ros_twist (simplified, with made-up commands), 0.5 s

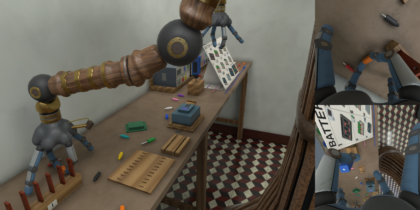R 401 -549 279, 0 0 -100, -63 78 0, 63, tips 0 -42 173, 143 0 160, 0 41 173, -145 0 159. L 653 397 24, 1 0 -100, -100 4 -1, 25, tips 0 23 178, 126 0 172, 0 -22 177, -124 0 173. Base. Camera 34 820 513, 46 -80 -39, -88 -47 -5

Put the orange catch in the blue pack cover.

right_twist: {linear: {x: -0.001, y: 0.000, z: 0.000}, angular: {x: 0.00, y: 0.00, z: 0.00}}
right_gripper: {position: 0.064}
right_thumb: {thumb_x: 0.000, thumb_y: 0.000, thumb_z: 0.000}
right_index: {index_x: 0.000, index_y: 0.000, index_z: 0.000}
right_middle: {middle_x: 0.000, middle_y: 0.000, middle_z: 0.000}
right_ring: {ring_x: 0.000, ring_y: 0.000, ring_z: 0.000}
left_twist: {linear: {x: -0.046, y: -0.108, z: 0.140}, angular: {x: 0.00, y: 0.01, z: 0.03}}
left_gripper: {position: 0.011}
left_thumb: {thumb_x: 0.000, thumb_y: 0.000, thumb_z: 0.000}
left_index: {index_x: -0.013, index_y: 0.000, index_z: 0.005}
left_middle: {middle_x: 0.000, middle_y: 0.000, middle_z: 0.000}
left_ring: {ring_x: 0.010, ring_y: 0.000, ring_z: 0.004}
cmd_vel: {linear: {x: 0.000, y: 0.000}, angular: {z: 0.000}}
